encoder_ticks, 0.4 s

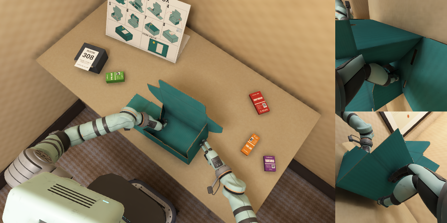R joints 33 57 -58 98 -9 19 52, 456 -117 88, 32 58 -75, 36 66 66, 48, tips 13 6 105, 17 62 104, 3 71 105. L joints 18 29 -31 102 56 -53 -58, 477 114 26, 67 4 -74, 0 100 5, 0, tips 15 -33 104, 18 -44 105, 2 -39 103. Torso joints 285. Base. Camera 175 -142 1144, 30 22 -93, 57 -82 -1
2420,2692,1383,3165,1945,2261,2634,48,13,6,105,17,62,104,3,71,105,2247,2382,1701,3204,2689,1444,1388,0,15,-33,104,18,-44,105,2,-39,103,285,0,0,2048

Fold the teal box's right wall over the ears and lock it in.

2685,2673,1138,3008,1772,2533,2705,60,13,6,105,23,83,104,3,73,105,2254,2381,1698,3193,2706,1441,1393,0,17,-63,88,15,-25,95,4,-33,99,285,0,0,2048
